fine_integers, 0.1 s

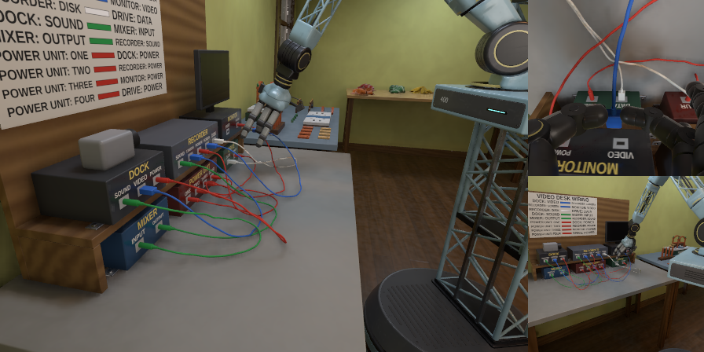R 710 -258 157, 34 -19 -92, 42 91 -3, 13, tips 0 -21 158, 30 95 177, 0 15 161, -30 95 176. Camera 847 884 421, -12 -93 -35, -99 12 2
71039,-25848,15722,5850,26887,-1612,1310,0,-2148,15764,3034,9460,17664,0,1491,16130,-3034,9471,17638

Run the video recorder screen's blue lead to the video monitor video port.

74323,-26926,14852,4133,27124,-1226,0,0,-217,14598,3034,9366,17659,0,-1622,13908,-3034,9476,17633
